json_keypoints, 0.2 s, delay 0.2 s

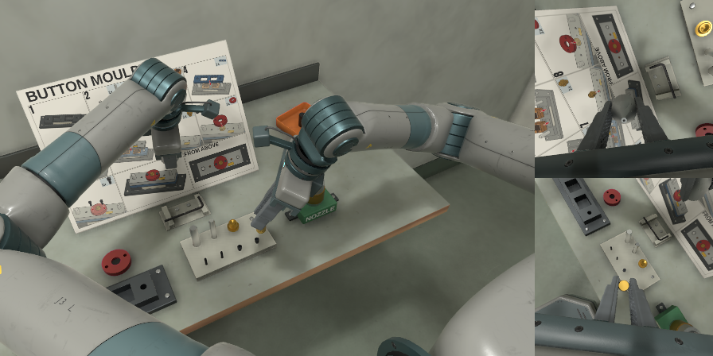R 507 106 138, 26 34 -90, 80 -60 0, 18. L 745 210 145, 42 -2 -91, -88 22 -41, 41. Base. Camera 52 300 761, 63 -29 -72, -43 -90 -1
{"right": {"points": [476.2, 65.1, 246.4, 491.9, 117.5, 137.9, 522.5, 94.6, 138.0]}, "left": {"points": [694.7, 213.0, 253.8, 718.0, 216.7, 132.2, 771.9, 203.3, 157.5]}, "base": [0.0, 0.0, 0.000]}

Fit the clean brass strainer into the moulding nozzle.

{"right": {"points": [517.2, -29.8, 270.4, 542.4, 17.3, 161.9, 564.0, -3.9, 161.9]}, "left": {"points": [694.4, 212.5, 254.7, 735.6, 212.0, 141.6, 753.9, 207.4, 150.1]}}
